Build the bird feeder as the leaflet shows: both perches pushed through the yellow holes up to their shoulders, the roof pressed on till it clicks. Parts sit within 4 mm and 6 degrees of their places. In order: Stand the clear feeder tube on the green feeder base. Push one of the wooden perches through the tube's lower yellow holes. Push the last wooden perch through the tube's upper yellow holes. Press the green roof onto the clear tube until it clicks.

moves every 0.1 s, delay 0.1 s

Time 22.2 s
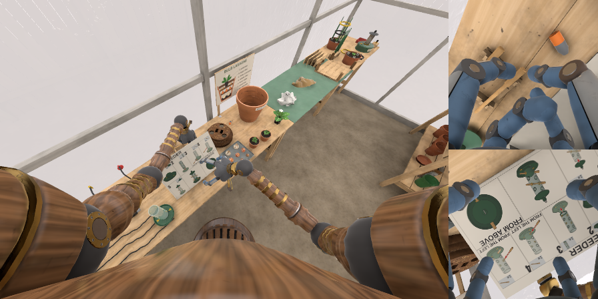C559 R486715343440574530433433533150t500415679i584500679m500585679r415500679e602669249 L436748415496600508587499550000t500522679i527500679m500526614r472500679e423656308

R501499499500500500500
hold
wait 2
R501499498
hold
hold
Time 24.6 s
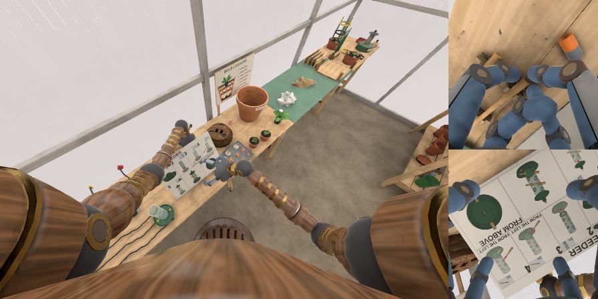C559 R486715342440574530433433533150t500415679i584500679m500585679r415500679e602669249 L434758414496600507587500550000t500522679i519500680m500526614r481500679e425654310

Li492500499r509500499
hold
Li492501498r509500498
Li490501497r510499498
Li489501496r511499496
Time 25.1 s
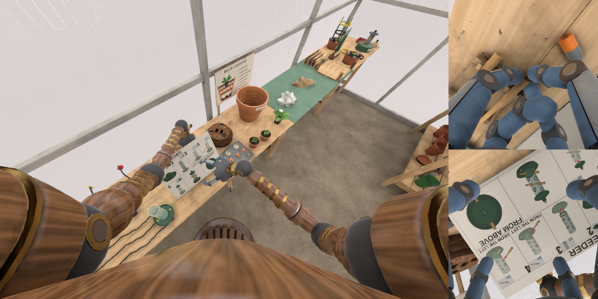C559 R486715342440574530433433533150t500415679i584500679m500585679r415500679e602669249 L434758414496600507587500550000t500522679i514500681m500526614r486500681e425654310

Li485501493r515499492
Li484500490r514499492
L500497499i485500492r513499493
L500488499
L500478498500502500500
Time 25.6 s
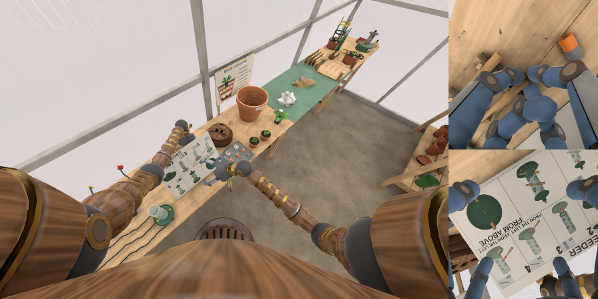C559 R486715342440574530433433533150t500415679i584500679m500585679r415500679e602669249 L434757414496600507587500550000t500522679i512500681m500526614r486500682e425654310

L500467497500508501500
L499460496500516503500e489502493
L499459495499522504500e487501494
L499460495499525504500e488500495
L502460494500527505500e490500495
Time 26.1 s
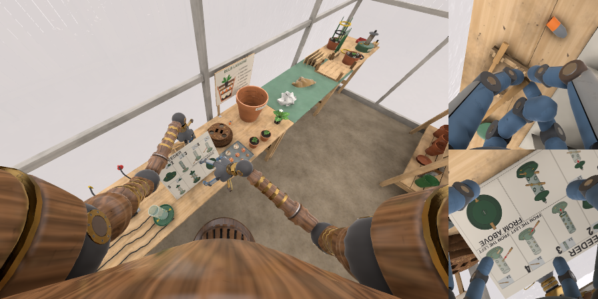C559 R486715342440574529433433533150t500415679i584500679m500585679r415500679e602669249 L433738413493599509597504525000t500522679i512500681m500526614r486500682e420657304

L503460495501527505500e490500495
L504460495501527505500e490500496
L506460496502527505500e490499497
L508460496503527505500e490498497
L509461496503527505500e489498497
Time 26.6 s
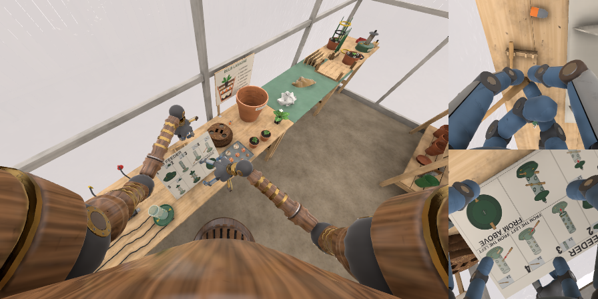C559 R486715343440574529433433533150t500415679i584500679m500585679r415500679e602669249 L435716411491598518596514475000t500522679i512500681m500526614r486500682e414659299

L510462496504526505500e489498497
L512464496505526505500e490498497
L514466496506526504500e490498496
L516468496506526504500e490498497
L516471496506524504500e490498498
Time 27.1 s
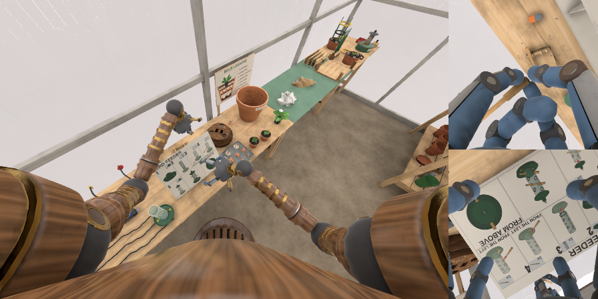C559 R486715343440574529433433533150t500415679i584500679m500585679r415500679e602669249 L442696410494595532570526434000t500522679i512500681m500526614r486500682e409659295

L515476497506522503500
L513482497505517502500
L509488498503512502500
L505494498501506501500
hold
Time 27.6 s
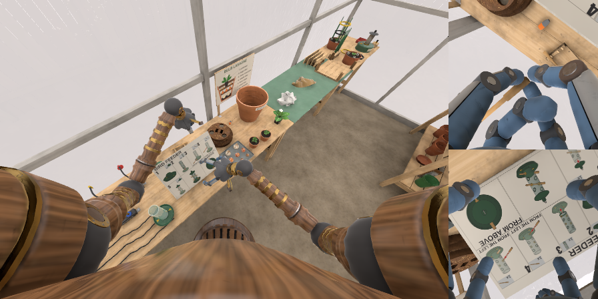C559 R486715343440574530433433533150t500415679i584500679m500585679r415500679e602669249 L449685409501591541544536418000t500522679i512500681m500526614r486500682e405659293

L501499499
L500499499
hold
B498499506
B495497518
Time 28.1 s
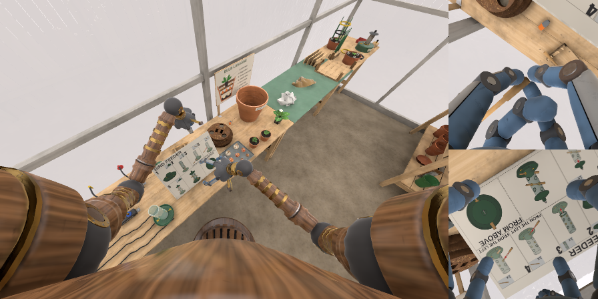C559 R486715343440575530433433533150t500415679i584500679m500585679r415500679e602669249 L449685409502591540544536417000t500522679i512500681m500526614r486500682e405659293

B492496532
B489494543
B485493553
B483491561
B482490568
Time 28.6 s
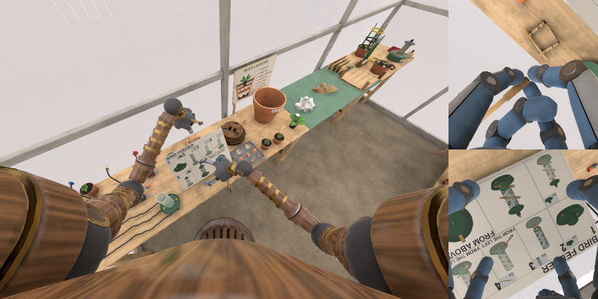C559 R486715342440574529433433533150t500415679i584500679m500585679r415500679e603669247 L449685408501592540544536417000t500522679i512500681m500526614r486500682e406659296

B481489572
B480489574
B481489574
B481490571
B482491566
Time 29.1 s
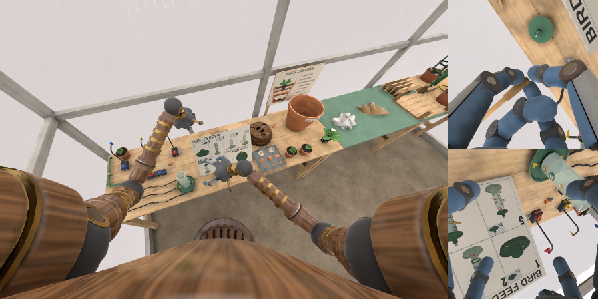C559 R486715343440575529433433533150t500415679i584500679m500585679r415500679e603669247 L449685409502591540544536417000t500522679i512500681m500526614r486500682e406659297

B484492559
B487493550
B490495539
B493496527
B496498514
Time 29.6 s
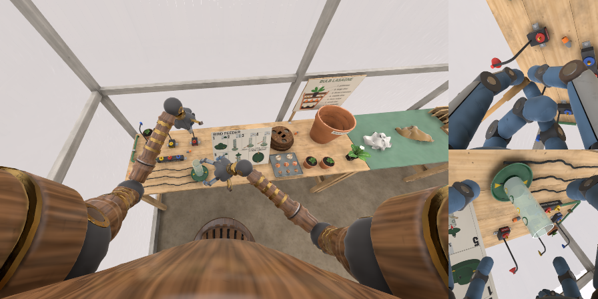C559 R486715343440575530433433533150t500415679i584500679m500585679r415500679e602669249 L449685409502591540544536417000t500522679i512500681m500526614r486500682e405659295

hold
hold
hold
hold
hold
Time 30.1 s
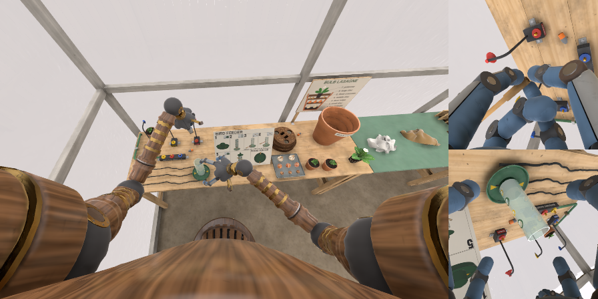C559 R486715343440575529433433533150t500415679i584500679m500585679r415500679e602669249 L449685409502592540544536417000t500522679i512500681m500526614r486500682e405659293

hold
hold
hold
R495504505 L494507491501498501500
R488508510 L488516482502496501500
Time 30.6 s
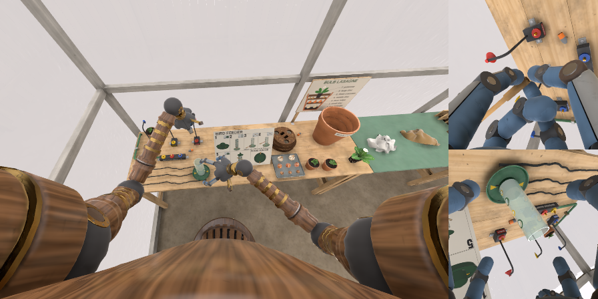C559 R486715343440575530433433533150t500415679i584500679m500585679r415500679e602669249 L448685408501591541544536418000t500522679i512500681m500526614r486500682e404659293

R484510513 L484522476503495501500
R484510514 L482524472503494502500
R485510513 L483523473502494502500e525519459
R490508509 L489517480501496501500e520512472
R494506504 L494511487
